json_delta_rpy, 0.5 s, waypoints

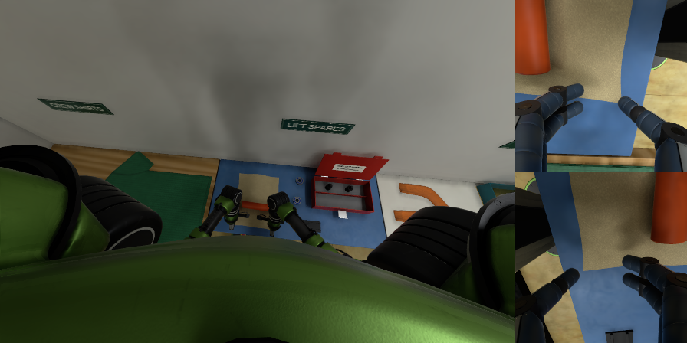R 195 -63 55, 0 0 -100, 100 -4 0, 50, tips 0 -34 146, 12 32 146, -12 32 146. L 203 142 54, 0 0 -100, -100 4 0, 40, tips 0 29 145, 12 -28 147, -12 -28 147. Base. Camera 88 6 1014, 39 4 -92, 10 -100 0

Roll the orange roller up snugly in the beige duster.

{"right": {"position": {"x": -1.2, "y": -2.5, "z": -3.6}, "rotation": {"roll": -0.1, "pitch": 0.0, "yaw": 0.0}, "thumb": {"thumb_x": 0.0, "thumb_y": 0.1, "thumb_z": 0.0}, "index": {"index_x": 0.0, "index_y": -0.6, "index_z": 0.0}, "middle": {"middle_x": 0.0, "middle_y": -0.6, "middle_z": 0.0}}, "left": {"position": {"x": 0.4, "y": 0.7, "z": -2.9}, "thumb": {"thumb_x": 0.0, "thumb_y": 0.3, "thumb_z": 0.1}, "index": {"index_x": 0.0, "index_y": -0.1, "index_z": -0.7}, "middle": {"middle_x": 0.0, "middle_y": -0.1, "middle_z": -0.7}}, "base": {"forward": 0.1, "left": 0.0, "turn_left": 0.0}}
